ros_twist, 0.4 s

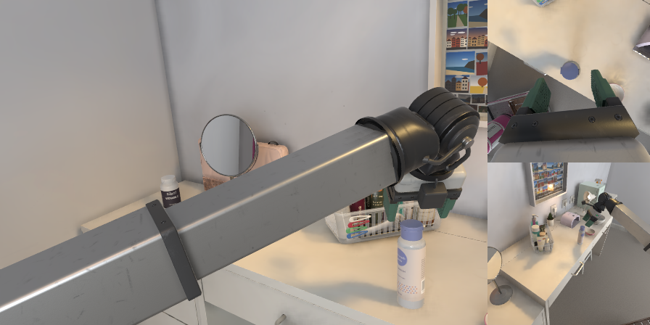R 918 403 195, 5 50 -87, 99 -11 -1, 70. Camera 629 -245 509, 3 95 -31, 99 -7 -10

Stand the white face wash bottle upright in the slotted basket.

twist: {linear: {x: 0.001, y: -0.008, z: -0.003}, angular: {x: 0.00, y: 0.00, z: 0.00}}
gripper: {position: 0.070}
